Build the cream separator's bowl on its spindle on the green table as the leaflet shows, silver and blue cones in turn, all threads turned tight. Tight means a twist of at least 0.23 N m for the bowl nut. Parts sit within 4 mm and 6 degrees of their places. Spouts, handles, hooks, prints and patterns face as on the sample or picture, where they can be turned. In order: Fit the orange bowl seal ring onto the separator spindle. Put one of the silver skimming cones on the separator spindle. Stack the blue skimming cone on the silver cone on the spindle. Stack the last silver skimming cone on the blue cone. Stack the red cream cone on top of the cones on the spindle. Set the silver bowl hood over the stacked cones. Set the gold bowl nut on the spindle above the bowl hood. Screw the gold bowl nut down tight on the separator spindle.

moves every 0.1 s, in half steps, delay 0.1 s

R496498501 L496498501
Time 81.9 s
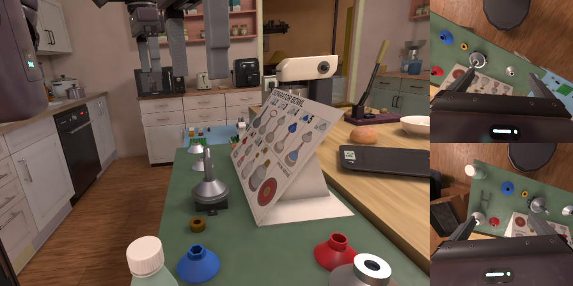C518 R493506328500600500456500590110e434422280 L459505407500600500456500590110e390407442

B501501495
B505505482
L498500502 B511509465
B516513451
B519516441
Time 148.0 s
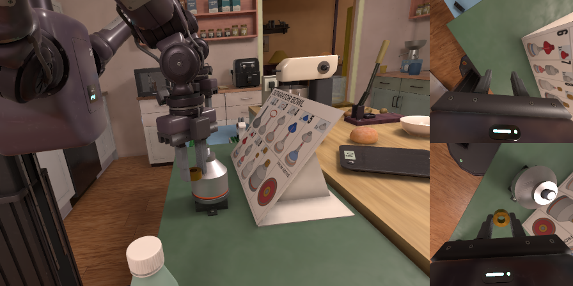C518 R484554364501600500569500573033e460451301 L484548452500600500590500455040e434453502

R514454560500464500500e528488543
R517474569500466500500e548502554
R517492573500470500500e550504562
R512506556502480500500e538506551
R507512532502488498500e527510529
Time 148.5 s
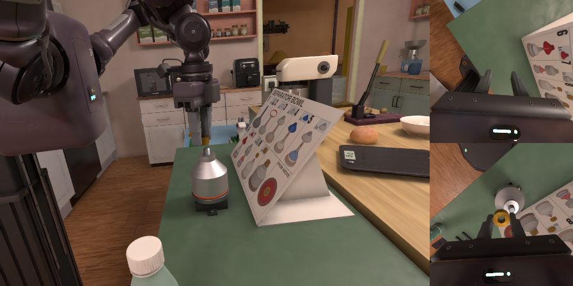C518 R489544381500600499542501591033e468449313 L484548452500600500590500455040e434453502

R500508512
hold
R498498500500500500500
R498498500
R498500500500498500500
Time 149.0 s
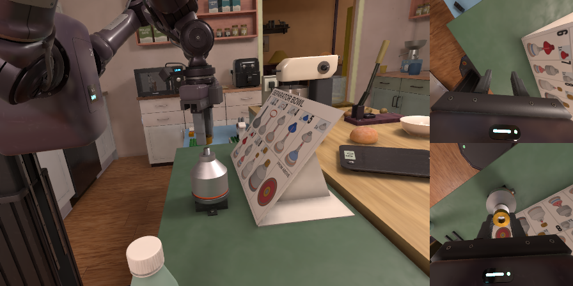C518 R490545385500600500537500593033e472450317 L484548452500600500589500455040e434453502

R500504498500484500500
R502510498500470500500
R502516498500468500500
R500518498500472500500
R498518498500476500500
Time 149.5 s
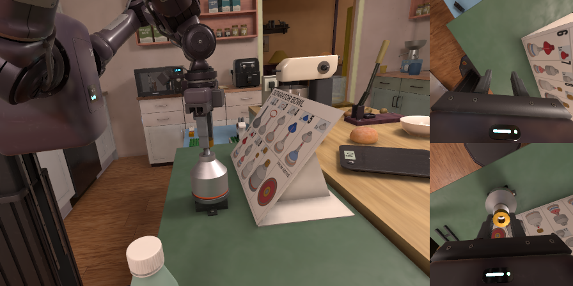C518 R491548385500600500520500598033e472449318 L484548452500600500590500455040e434453502

R498518498500482500500
R498510500500490500500e510510504
hold
hold
hold
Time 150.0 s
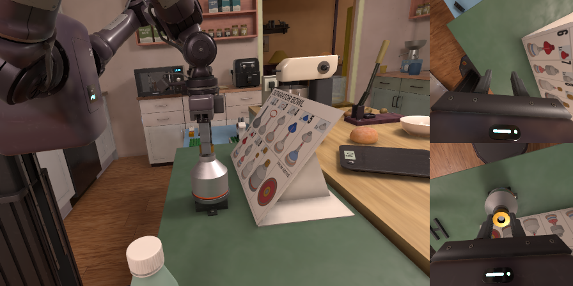C518 R491551385500600500506500600033e473451319 L484548452500600500589500455040e434453502

R498504500500544500500
R498504498500588500500
R498504498500604500500e514520493
R498504498500608498500
R498504498500608498500
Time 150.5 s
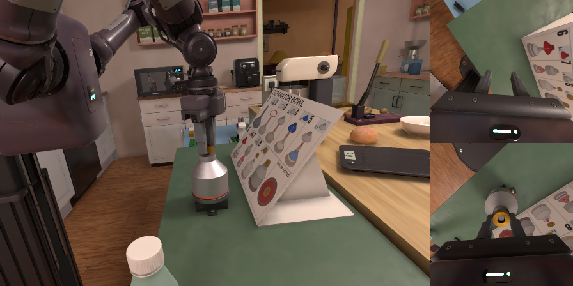C518 R490551385500600500554500584033e474453318 L484548453500600500590500455040e434453502

R498504500500608500500e512520498
R498504500500608500500
R498504500500608500500e512520498
R498504500500608500500
R498504500500606500500e512520500
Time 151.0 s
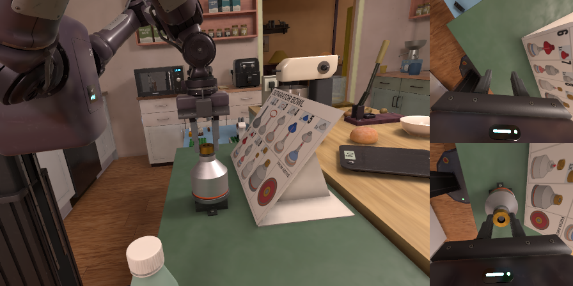C518 R490551385500600500600500499033e476457316 L484548452500600500589500455040e434453502

R498504500500608500500
R498504502500608500500e500496506
R498504502500608500500
R500504502500608500500
R500504502500608500500
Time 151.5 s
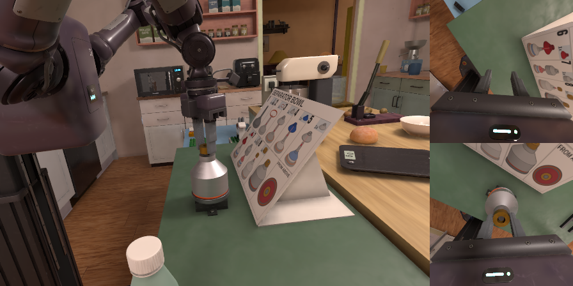C518 R490551385500600500554500416033e477458316 L484548452500600500590500455040e434453502

R500504502500608500500e502498508
R500504500500606500500
R500504500498606500500
R500504500498608500500
R502504500500608500500e502500506
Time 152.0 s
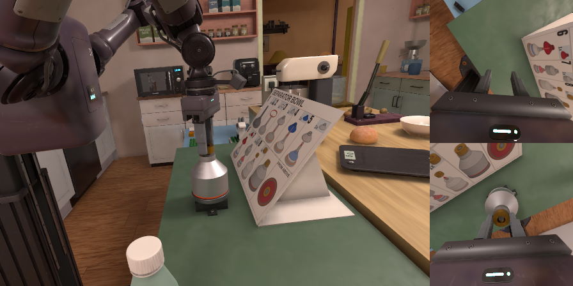C518 R490551386500600500458500409033e477458316 L484548453500600500590500455040e434453502

R502504500500608500500
R502504500500608500500
R502504500500608498500
R502504498500608500500e500500506
R502504498500608500500
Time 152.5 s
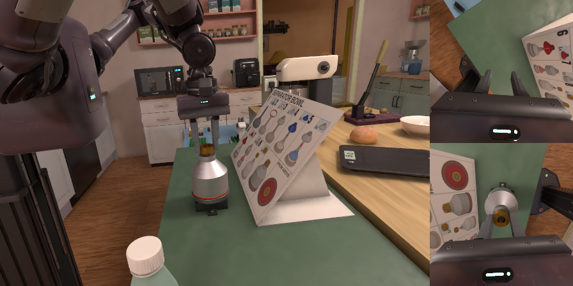C518 R490551386500600500401500486033e478458316 L484548453500600500589500455040e434453502

R500504498500608500500
R500504498500608500500
R500504498500602500500e500498506
R500504498500576500500
R500504498500550500500
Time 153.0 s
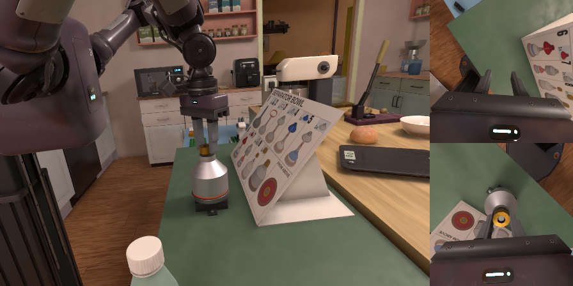C518 R490551386500600500434500575033e477458316 L484548452500600500590500455040e434453502

R500504498500538500500
R500504498500536500500
R500504498500534500500e510516500
R498504500500534500500e530560493
R500504498500526500500e534574489
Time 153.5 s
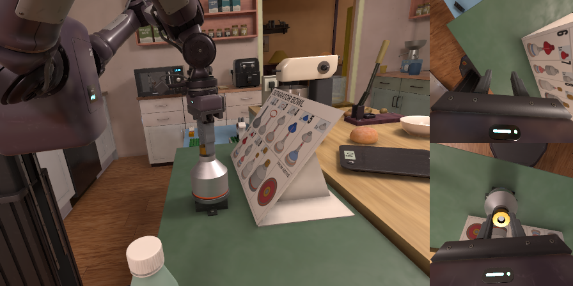C518 R490551385500600500466500594033e478459316 L484548453500600500590500455040e434453502

R500504498
hold
hold
R498498500500500500500
hold
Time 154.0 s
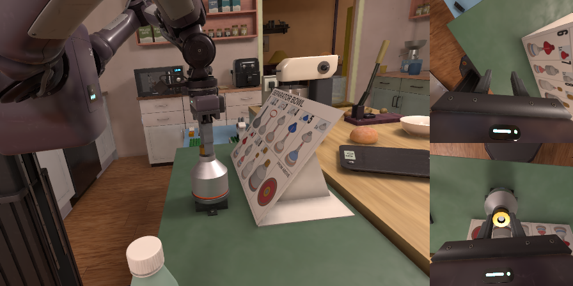C518 R491551385500600500477500597033e482468314 L484548453500600500589500455040e434453502

hold
hold
hold
R498500500500500500513
hold
hold
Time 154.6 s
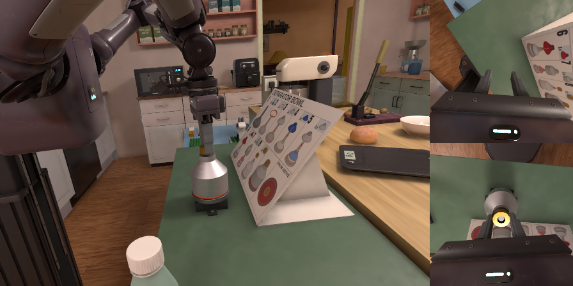C518 R491551385500600500476500597033e482468314 L484548452500600500589500455040e434453502

hold
hold
R498498498
R498500498500482500500e494484504
R498502500500438500500e480448513
R498502500500404500500e475436519
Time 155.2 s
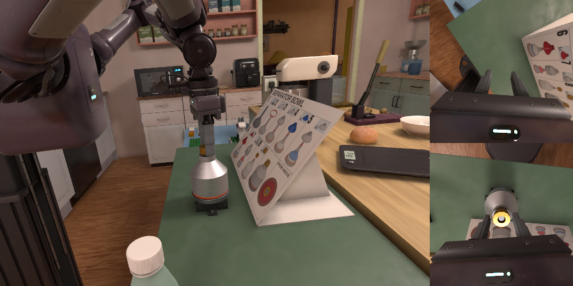C518 R491552385500600500471500596046e481466314 L484548452500600500590500455040e434453502

R498500498500394500500
R498500498500394500500
R498500500500392500500e498494504
R498498500500392500500
R498498498500392500500e498492504
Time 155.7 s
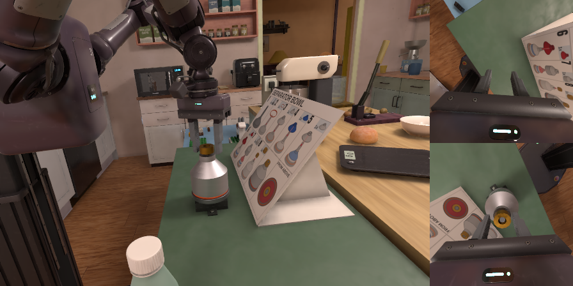C518 R491552385500600500405500530046e477456317 L484548453500600500590500455040e434453502

R496498500500392500500
R496500500500392500500
R498498498500392500500e494490506
R498498500502392500500e504510498
R498498500502392500500e506510498
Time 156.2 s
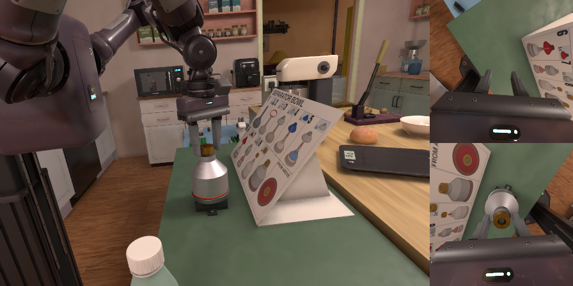C518 R490552385500600499425500434046e475453318 L484548453500600500589500455040e434453502

R498500500500390500500
R498500500500392500500e502500504
R498498500500392500500e506510498
R498498498500392500500
R498500498500392500500e496490506
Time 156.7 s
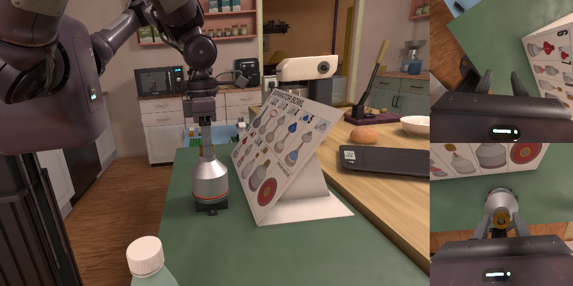C518 R490552385500600500518500402046e476454318 L484548453500600500590500455040e434453502

R496500500502392500500e500498502
R496498500500392500500e504504500
R498498500500392500500e508512500
R500498500500392500500
R498498500502392500500e498494504
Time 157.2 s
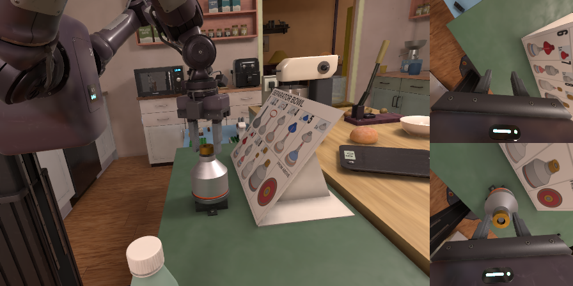C518 R490552385500600500593500464046e476454318 L484548453500600500590500455040e434453502

R496498500500392500500e506508498
R498500498500392500500
R498500500500392500500e498496504
R498498500500390500500e500496504
R498498500500392500500e506508500
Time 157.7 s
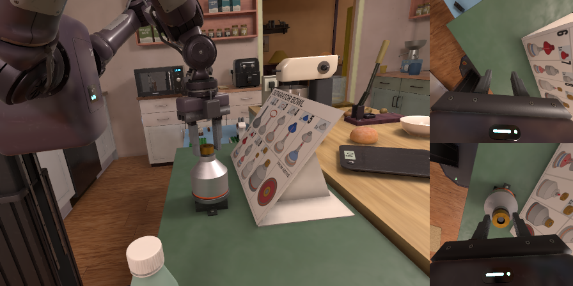C518 R490552385500600500579500561046e475453318 L484548452500600500589500455040e434453502

R498500500500412500500
R498500500500454500500
hold
hold
R498498498500502500480
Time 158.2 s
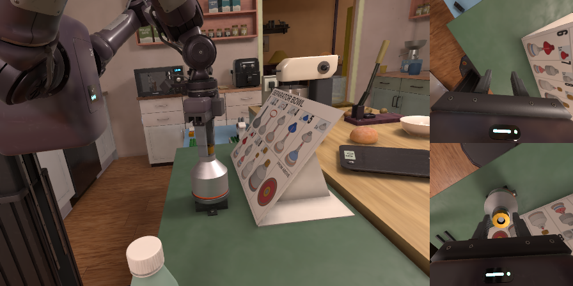C518 R490552385500600500529500596046e475453318 L484548452500600500590500455040e434453502

hold
hold
hold
hold
hold
hold
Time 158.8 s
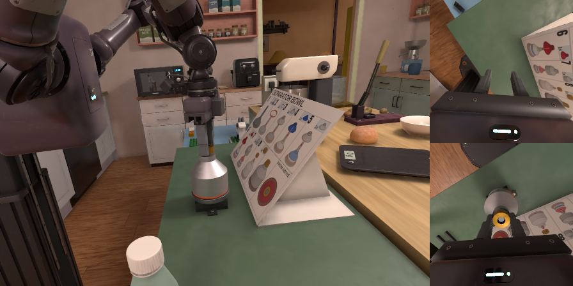C518 R490552385500600500529500596033e475453318 L484548452500600500590500455040e434453502

hold
R496500500500504500500
R496500500500540500490e510512500
R498500500500584500500
R498500500500604500500
R498500500500608500500e510518498
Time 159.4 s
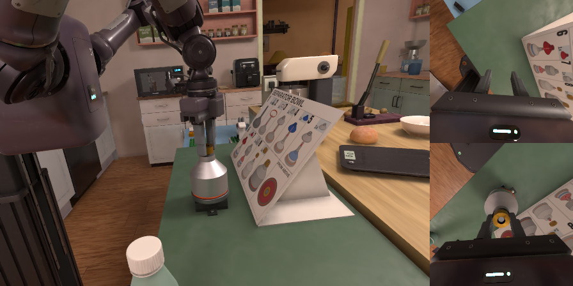C518 R490552385500600500558500582033e476455317 L484548452500600500589500455040e434453502

R498500500500608500500
R498500500500610500500e512520500
R498500502500608500500
R498500500500608500500e500496506
R500500502500608500500
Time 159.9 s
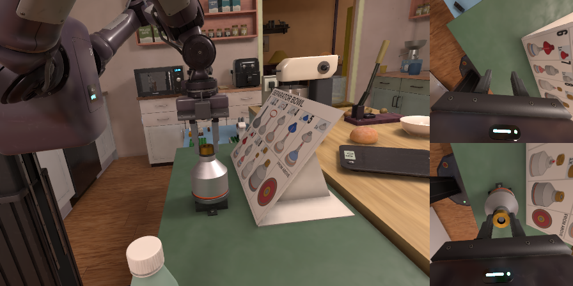C518 R490552385500600500600500493033e478459316 L484548452500600500589500455040e434453502

R500500502500608500500
R500500500500610500500
R500500500500610500500e498496506
R500500500498608498500
R500500500498608498500
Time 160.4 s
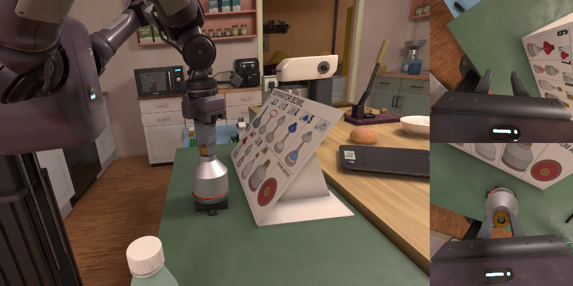C518 R490552385499600500545500411033e477458316 L484548452500600500590500455040e434453502

R500500500500608498500
R500500498500608498500e500498504
R500500498498610500500
R500500498500610500500
R500500498500608500500
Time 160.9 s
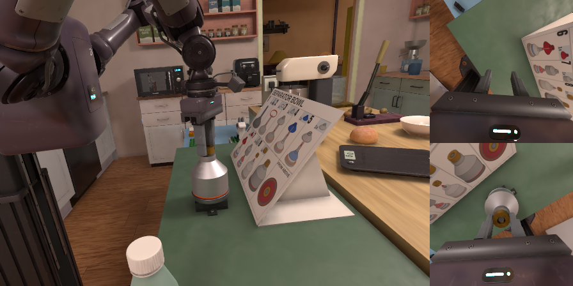C518 R490552385500600500447500415033e478458316 L484548453500600500590500455040e434453502

R500500498498608500500e502498506
R500500498500610500500
R498500498500608500500
R498500498500608500500e500496506
R498500498500608500500
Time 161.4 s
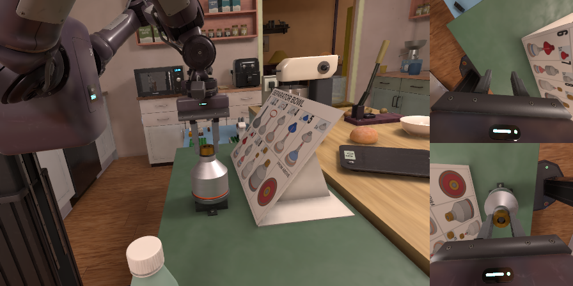C518 R490552385500600500400500502033e478459316 L484548453500600500590500455040e434453502

R498500498500608500500
R498500500500604500500
R498500500500578500500
R498500500500546500500
R496500500500530500500
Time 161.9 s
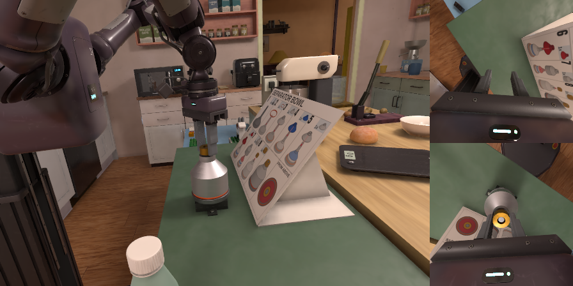C518 R490552385500600500442500582033e478459316 L484548452500600500589500455040e434453502

R496500500500526500500
R498500500500526500500e506510500
R498500500500526500500
R496500502500526500500e516532497
R496500502500524500500e534578489
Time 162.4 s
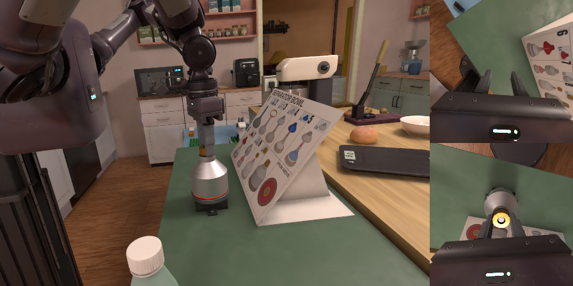C518 R490552385500600500466500594033e479460316 L484548452500600500589500455040e434453502

R500498498500518500500e532582489
hold
hold
hold
R498498500500500500513
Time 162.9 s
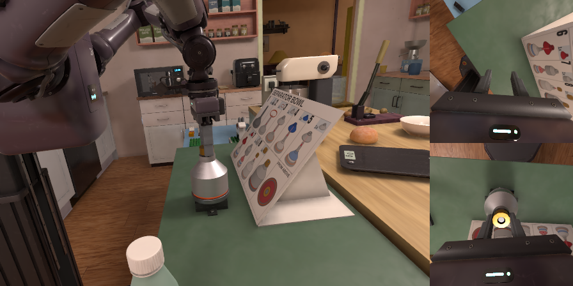C518 R490552385500600500478500598033e484473313 L484548452500600500590500455040e434453502

hold
hold
hold
hold
hold
R496500500500498500500
